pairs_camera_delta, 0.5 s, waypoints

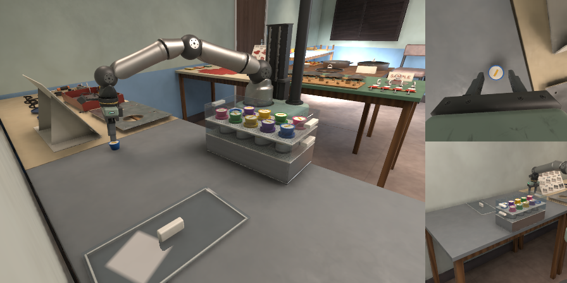R -397 -24 885, -7 93 37, -51 -35 79, 55. Base. Camera 405, -4 -90 -43

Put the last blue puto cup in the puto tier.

position x=+2 y=+28 z=+13 rotation rx=-0.1 ry=-0.1 rz=+0.1 | base forward=+0 left=+0 turn_left=+0.0
